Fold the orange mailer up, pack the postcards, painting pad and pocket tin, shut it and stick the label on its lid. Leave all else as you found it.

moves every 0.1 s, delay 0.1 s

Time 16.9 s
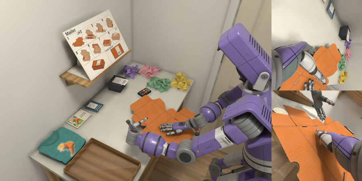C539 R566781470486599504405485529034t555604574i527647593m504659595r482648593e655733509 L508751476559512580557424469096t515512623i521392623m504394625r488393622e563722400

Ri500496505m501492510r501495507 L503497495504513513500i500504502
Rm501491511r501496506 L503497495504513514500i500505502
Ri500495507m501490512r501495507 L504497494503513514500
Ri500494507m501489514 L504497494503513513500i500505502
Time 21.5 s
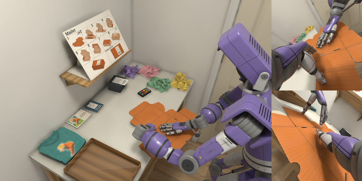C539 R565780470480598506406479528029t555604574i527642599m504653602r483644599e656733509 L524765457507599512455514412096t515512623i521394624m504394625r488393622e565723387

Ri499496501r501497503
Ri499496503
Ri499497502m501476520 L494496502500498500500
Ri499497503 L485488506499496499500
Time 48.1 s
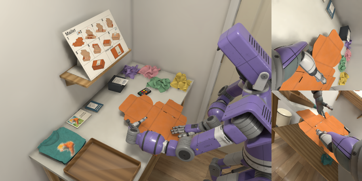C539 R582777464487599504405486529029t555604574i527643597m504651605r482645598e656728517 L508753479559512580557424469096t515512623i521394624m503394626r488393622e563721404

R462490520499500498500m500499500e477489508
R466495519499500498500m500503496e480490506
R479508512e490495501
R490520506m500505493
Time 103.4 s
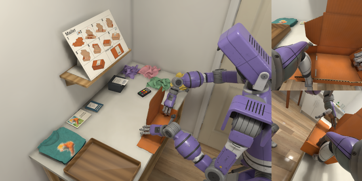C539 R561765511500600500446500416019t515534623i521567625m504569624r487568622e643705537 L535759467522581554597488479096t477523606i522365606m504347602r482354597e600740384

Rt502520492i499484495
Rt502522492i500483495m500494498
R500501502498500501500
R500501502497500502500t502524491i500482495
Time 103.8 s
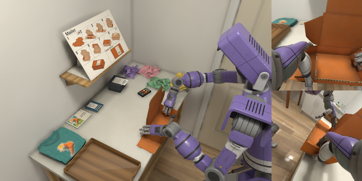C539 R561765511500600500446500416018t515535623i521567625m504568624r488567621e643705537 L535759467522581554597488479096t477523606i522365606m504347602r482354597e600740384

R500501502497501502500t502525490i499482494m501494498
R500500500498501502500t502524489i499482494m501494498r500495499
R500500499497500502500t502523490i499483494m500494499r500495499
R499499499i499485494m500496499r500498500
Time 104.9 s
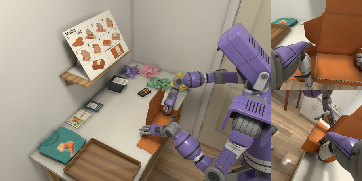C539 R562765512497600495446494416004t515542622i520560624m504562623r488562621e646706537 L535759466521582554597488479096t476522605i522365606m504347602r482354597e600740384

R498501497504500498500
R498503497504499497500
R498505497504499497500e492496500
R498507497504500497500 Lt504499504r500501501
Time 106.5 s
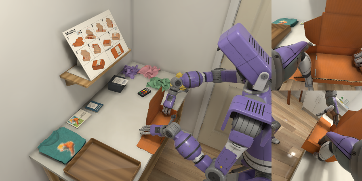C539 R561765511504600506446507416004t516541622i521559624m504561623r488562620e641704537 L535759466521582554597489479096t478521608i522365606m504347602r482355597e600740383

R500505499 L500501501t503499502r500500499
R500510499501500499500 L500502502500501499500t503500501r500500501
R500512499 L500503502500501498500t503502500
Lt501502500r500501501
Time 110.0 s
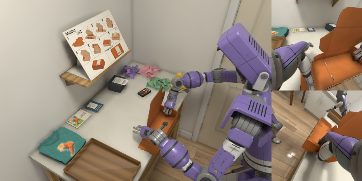C539 R562765510502600507450507414004t515541622i521560625m504561623r488562621e642704538 L524750452534581547586494449096t481520610i520369608m504347602r482355597e583731370

Rt499500500i500499500m500499500r500499500 Lt532508504i501510506m500531514r505523515
Rt500499500i500501500m500501500r500501500 Lt525511498i500501498m500514502r504509504
Rt500499500i500502500m500502500r500502500 Lt511514491i500491492m500496492r501496494
Rt500499500i500502500m500503500r500503500 Li500492493m500494493
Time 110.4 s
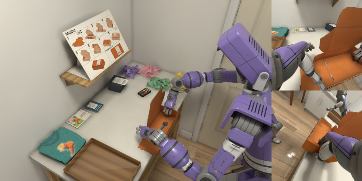C539 R562765510502600507450507414008t515539623i521561625m504562623r487562621e642704538 L524750452534581547586494449096t512529613i521376612m504373614r487373609e583731370

Rt500498500i500503500m500503500r500503500 Lt503505495r500497497
Rt500486501i500509500m500509501r500509500
Rt500480501i500515500m500515501r500514501
Rt500478501i500517500m500517501r500516501
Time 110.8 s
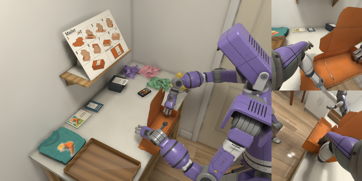C539 R562765510502600507450507414023t515531623i521568625m504570624r487570621e642704538 L524750452534581547586494449096t515536606i521370607m504369608r487369605e583731370

Rt500479501i500518501m500518501r500518500
Rt500481501i500517501m500519501r500517500
Rt500482500i500517500m500519500r500518500
Rt500484500i500515499m500516500r500514500
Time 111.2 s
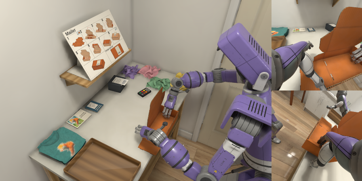C539 R562765510502600507450507414074t515504625i521592626m504594626r487593622e642704538 L524750452534581547586494449096t515536606i521370607m504369608r487369605e583731370

Rt500486498i500510498
Ri500505499r500506500
hold
hold
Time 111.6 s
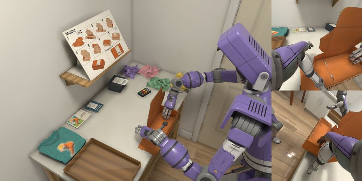C539 R562765510502600507450507414096t515488623i521606624m504606626r487606622e642704538 L524750452534581547586494449096t515536606i521370607m504369608r487369605e583731370

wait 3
R500501500
R500502500500500499500 L501501500
R500502499 L502503499
R499501498 L502504499
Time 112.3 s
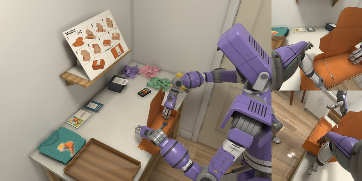C539 R562766510503600507450507414096t515487623i521606624m504607626r487607622e642704537 L524750452534581547586494449096t515536606i521370607m504369608r487369605e583731370

R498500498 L502504499500499500500
R497499498499501500500 L502504499
R497499498 L502504499
R498499497 L502504499
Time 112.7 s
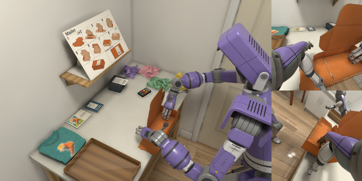C539 R562766509503600506449507414096t515487623i521606624m504607626r487607622e641704537 L525752452533581548586494450096t515536606i521370607m504369608r487369605e585732370

R498499497 L502505499
R497499498499501501500 L502505499
R497499499 L502505498500499500500
R498499498 L502504499
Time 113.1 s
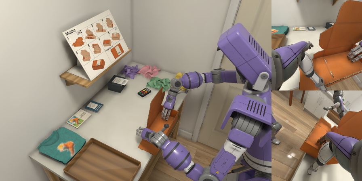C539 R561765508503600505449506414096t515487623i521606624m504607626r487607622e641705536 L525753452533581548586494450096t515536606i521370607m504369608r487369605e586732369

R498499498 L502503499
R498500498
R499501499
R499501499
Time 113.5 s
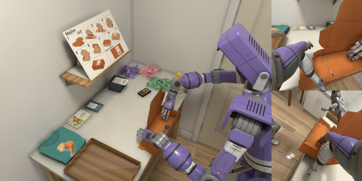C539 R560765508503600505448506415096t515487623i521606624m504607626r487607622e640705536 L526755451533581548587494451096t515536606i521370607m504369608r487369605e587732369

hold
R499501499
R499501499
R500501498
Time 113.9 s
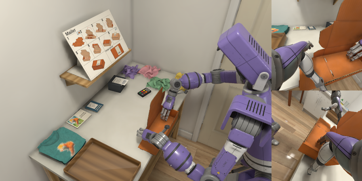C539 R559765507503600505448506415096t515487623i521606624m504607626r487607622e640705536 L526755451533581548587494451096t515536606i521370607m504369608r487369605e587732369

R500501499
R499501499
hold
R499500499
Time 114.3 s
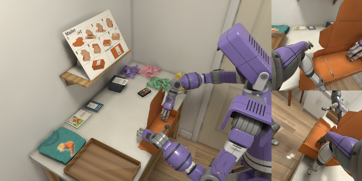C539 R559766507503600505448506415096t515487623i521606624m504607626r487607622e639705536 L526755451533581548587494451096t515536606i521370607m504369608r487369605e587732369

R499500499 L500500500500500501500
R499500498
R499500498 L501500500501500501500
L501500500501500501500
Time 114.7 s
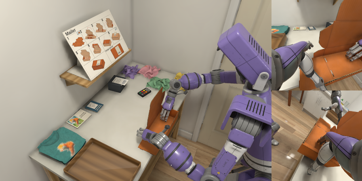C539 R559766506503600505448506415096t515487623i521606624m504607626r487607622e639705535 L526755451532582548587495451096t515536606i521370607m504369608r487369605e587732369

R499500499 L500500500501500502500
R499499499 L500500500
R499499498 L500500500501500501500
L500500500501500501500
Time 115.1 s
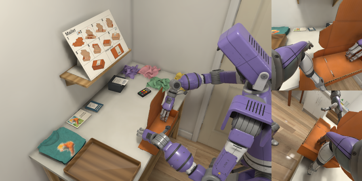C539 R558766506503600505448506415096t515487623i521606624m504607626r487607622e638705535 L526755451530582549587498451096t515536606i521370607m504369608r487369605e589733368

R499501499 L501503501501500502500
R499503499501500499500 L503507503
R500505499 L504511506501500501500
R500505500502500499500 L504514507501500501500
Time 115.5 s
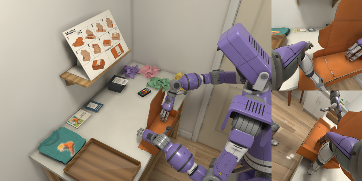C539 R558766505503600506448506415096t515487623i521606624m504607626r487607622e638705535 L527756452529582550587500450096t515536606i521370607m504369608r487369605e590733368

R501506500502500499500 L504515507500500502500
R501507500502500498500 L504515507500500502500
R501509500502500498500 L503512506501500501500
L501506503
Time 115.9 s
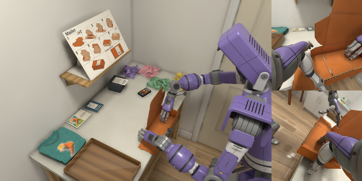C539 R558767505504600507448508415096t515487623i521606624m504607625r487607622e637705534 L528762455527582551587502450096t515536606i521370607m504369608r487369605e593735370

Rm499500501
Lt499499501
hold
Li500505505m500506505r500506505
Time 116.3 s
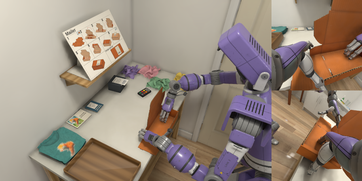C539 R558767505503600507448507415096t515487623i521606624m505606625r487607622e637706534 L529763455527582551587502450096t516537606i521370607m504369608r487369605e593735371

Li500511509m500512509r500512510
Rm499501501 L501502502i500512510m500513510r500513510
Li500513509m500512509r500513509
R502508501503500497500m498501502 L501502502500499500500i500506504m500512507r500513508
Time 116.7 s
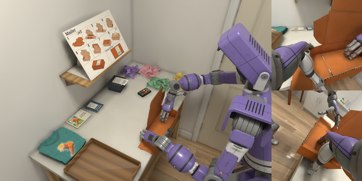C539 R558767505503600506448507415096t515487623i521606624m505606625r487607622e637706534 L529762455527582551587502450096t515536606i521381616m504382618r487381615e593735371

Rm498502502 Li500498498m500513506r500512506
Lm500512503r500513503
Lt500497503i500504502m500499500r500501501
L501502502t501494504i500508504
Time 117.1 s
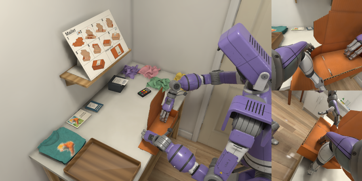C539 R558767505503600507448507415096t515487623i521606624m504606625r487607622e638706534 L529762455527582551587502450096t515536606i521381616m504395625r487398622e593735371

Lt501493505i500508504m500497499r500496500
L501502502500499499500t501495504m500502500
hold
L501502503500499500500t502498501
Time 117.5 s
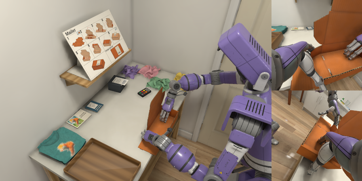C539 R558767505503600507448507415096t515487623i521606624m504606625r487607622e638706534 L529762455529582550587500450096t514533609i521389620m504392624r487393622e592735371

Lt502498501r500501500
Li500502501
Rm498503501 L501501503500500500500
Lt503497502
Li500502501
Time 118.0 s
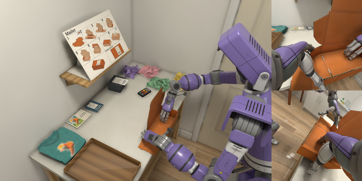C539 R558767505503600507448507415096t515487623i521606624m504606626r487607622e638706534 L529762455528582550587500450096t513533608i521389621m504392624r487394622e592735371

Rm498503500 L502502503500499499500
Lt504498502
L502502504i500502501
L502502504
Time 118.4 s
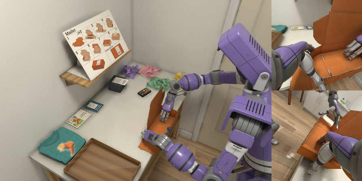C539 R558767505503600507448507415096t515487623i521606624m504606625r487607622e638706534 L529762456529582550587499450096t513532609i521389621m504392624r487394622e592735371

R501508500 L502502504
L503502504m500501501
L503502504
L503502504
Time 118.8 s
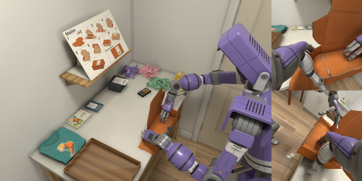C539 R558767505503600507448507415096t515487623i521606624m504606625r487607622e638706534 L529762456529582550587499451096t514533609i520390621m504393624r487394622e592735372

Rm498503501 L503502505t501496503
L503502505499500501500
L503503505r500501500
L503503505498499501500t502496502i501503501m500501500
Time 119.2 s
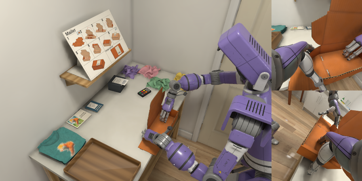C539 R558767505503600507448507415096t515487623i521606624m504606625r487607622e637706534 L530762457529582549587499450096t513532610i520390621m504393625r487394622e592735372

L503503505498499501500t501497502r500501500
Rm498504501 L502501505498500502500
L502501505498500502500
L503501505497500502500
